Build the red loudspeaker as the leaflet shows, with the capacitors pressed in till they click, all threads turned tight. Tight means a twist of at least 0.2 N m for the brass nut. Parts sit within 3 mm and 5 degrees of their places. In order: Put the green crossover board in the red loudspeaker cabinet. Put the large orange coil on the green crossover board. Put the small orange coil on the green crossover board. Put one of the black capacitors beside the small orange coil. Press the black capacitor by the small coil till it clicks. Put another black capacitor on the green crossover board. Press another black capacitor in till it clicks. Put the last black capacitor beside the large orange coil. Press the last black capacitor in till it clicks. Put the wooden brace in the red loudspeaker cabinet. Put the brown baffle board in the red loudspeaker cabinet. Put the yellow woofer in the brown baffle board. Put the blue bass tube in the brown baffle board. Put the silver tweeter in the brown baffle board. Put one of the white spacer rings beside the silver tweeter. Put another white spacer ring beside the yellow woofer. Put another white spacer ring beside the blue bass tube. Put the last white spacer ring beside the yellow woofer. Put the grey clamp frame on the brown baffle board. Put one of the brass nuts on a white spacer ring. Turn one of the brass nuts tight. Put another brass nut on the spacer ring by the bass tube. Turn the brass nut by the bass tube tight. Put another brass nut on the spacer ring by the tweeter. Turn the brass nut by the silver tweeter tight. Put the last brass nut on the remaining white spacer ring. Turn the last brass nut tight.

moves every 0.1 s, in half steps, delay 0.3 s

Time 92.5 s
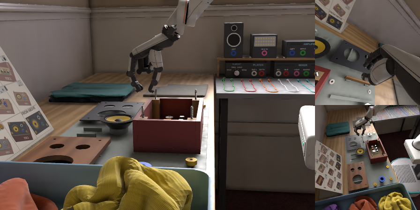C513 R492559582496600502404495527024t521544677i533589678m509589678r486557594l470555585e589442514

R508508499500496500500
R504500498
hold
hold
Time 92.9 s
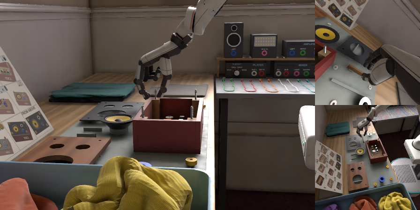C513 R497565583494600502401494514024t521544677i533589678m509589678r486557594l470555585e589444517

hold
hold
R501496496
hold
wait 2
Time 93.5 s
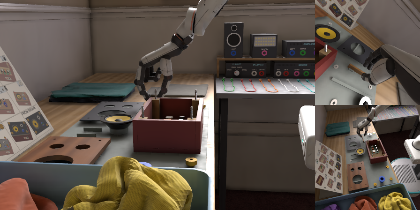C513 R497565583495600501401494514024t521544677i533589678m509589678r486557594l470555585e589443517

R501516498
R500532497500502500500
R498536499
R498526499
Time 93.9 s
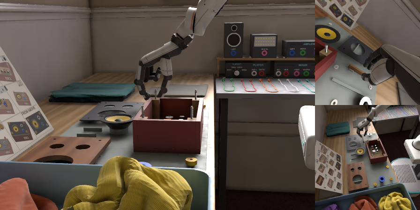C513 R497566583494600501401494514024t521544677i533589678m509589678r486557594l470555585e589444518

R501514498
hold
hold
hold
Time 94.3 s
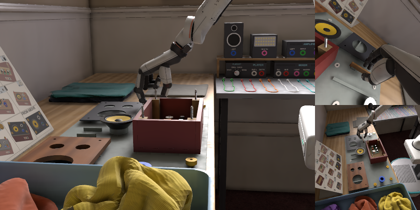C513 R497573582495600501401495515024t521544677i533589678m509589678r486557594l470555585e587446520

Rt500504500i500499501m500497500
Rt500506500i500497501m500494500
Ri500496500
Rt500505500i500493500m500494500
Rt500505500i500494500m500494500
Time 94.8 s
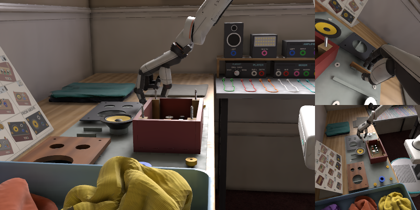C513 R497572583495600501401494515019t521547677i533588679m509587678r486557594l470555585e587446520

Rt500505500i500494500m500494500
Rt500505500i500493500m500494500
Rt500500499i500494499m500499499
Rt500503499i500498499m500498499
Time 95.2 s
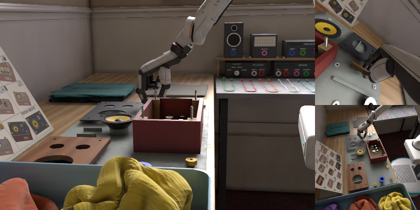C513 R497572583495600501401494515006t521553677i533580679m509579679r486557594l470555585e587446520

Rt501517494i499494497m499492496r500500498l500500498
Rt503531488i497489495m499486493r500500496l501500496
Rt505539483i496483492m499482490r500500496
Rr500500496l501501496
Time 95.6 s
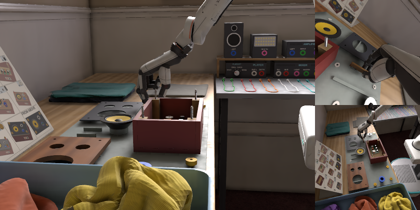C513 R497573583495600501401494515004t521553677i534578678m509578678r486557594l470555584e587446520

R501494498t504536484i497483493r500500496l501501496
R501486498r500500496
R501462498m496482491r500501496l500501497
R502436497r500501496l500501497
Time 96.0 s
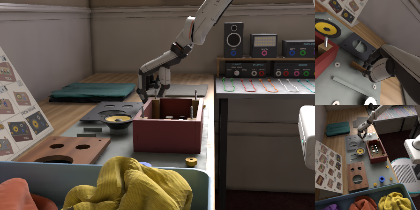C513 R497572582495600501401495515001t522555676i534578678m511578678r486557588l470556579e587446520

R502412487500494500500
R505398476500488500500r499501496l500501497
R507404463500484500500
R509414447498476499500
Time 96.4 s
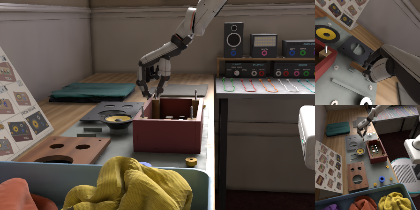C513 R497557581494600502401494512001t521555676i534578678m508578678r486558583l470557575e591441515

R512432427498466499500r500502498l500501499
R515444409498460499500
R516464397497454498500
R518478391497450498500
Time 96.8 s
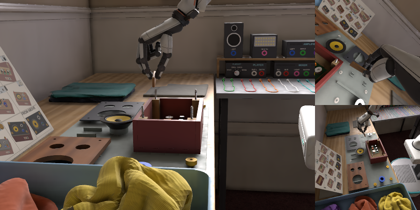C513 R499541570494600502400494495001t521555676i534578678m508578678r486559581l469559573e598435506

R519494387497448498500
R519502387497446498500
R517510386496446499500
R519514387496448499500
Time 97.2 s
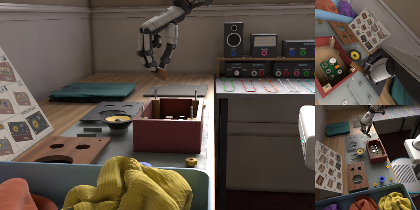C513 R502536547495600500408495460001t521555676i534578678m508578678r486560580l469559573e602432498

R519518387496448499500
R518524389497448498500
R518530399497454498500
R515536412496460499500
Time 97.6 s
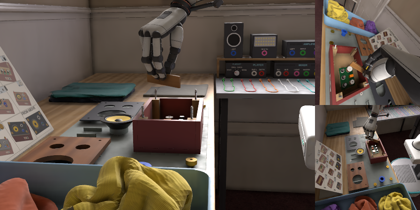C513 R507540519495600498435496424001t521555676i534578678m508578678r486560580l469559573e602431494

R512540437496472499500
R506538465497484500500t505536484i495482492r499501499
R503524482497492500500
hold
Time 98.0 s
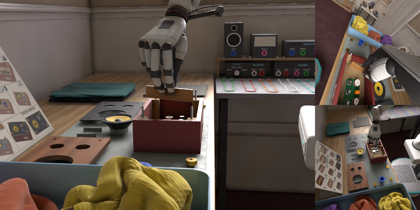C513 R509547503497600497456496410001t521555676i534578678m508578678r486560580l469559573e598431492

hold
hold
hold
hold
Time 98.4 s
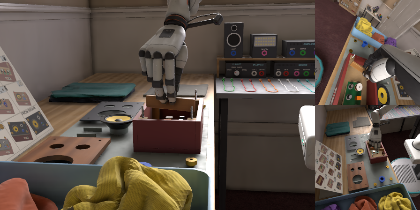C513 R509550502497600496458495409001t521555676i533578678m508577678r485561579l469559572e596432493

R502500501
hold
hold
R502498501
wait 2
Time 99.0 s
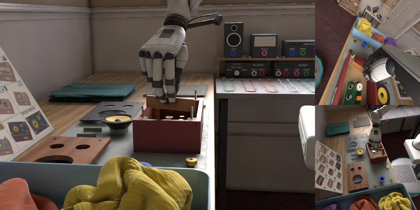C513 R509550502497600496458495409001t521555676i533578678m508577678r485561579l469559572e596432493

R503500500500498500500
R502502501500496500500
R502504501501496498500
R502504501
R501504498500498500500
R501504498
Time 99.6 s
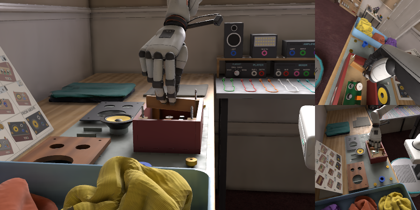C513 R509550502497600496460495409001t521555676i533578678m508577678r485561579l469559572e595432493

R502504501
R502504501
R502506501t504535484
R503508500500496500500
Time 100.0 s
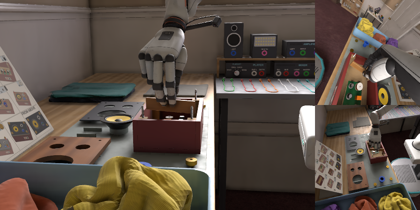C513 R509552502498600496461496408001t521555676i533578678m508577678r485561579l469559572e594433494

R503510500500490500500
R500510500500484500500
R500510500500480500500
R501508498500478500500
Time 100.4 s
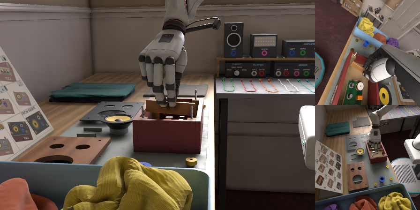C513 R509554502498600496463495407001t521555676i533578678m508578678r485561579l469559572e592434495

R503510500500478500500
R502510501500480500500
R502510501500484500500
R500510500500488500500
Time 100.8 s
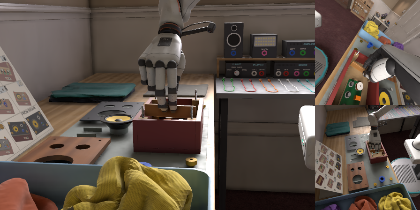C513 R509556502498600496479496402001t521555676i533578678m508578678r485561579l469559572e588436497

R503510500
R503510500500498500500
R503508500
R500508500
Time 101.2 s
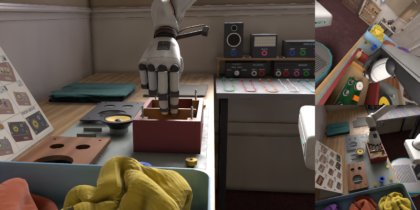C513 R509559502499600496489496401001t521555676i533578678m508578678r485561579l469559572e584438498

R503508500
R503506500
R503504500
R500504500
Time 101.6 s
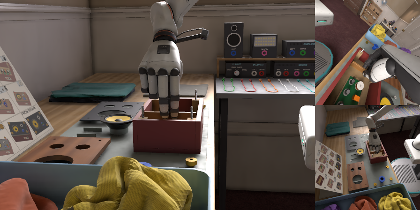C513 R509561502499600496489496401001t521555676i533578678m508578678r485561579l469559572e583439499

R502504501
R503504500
R503506500
R502508501
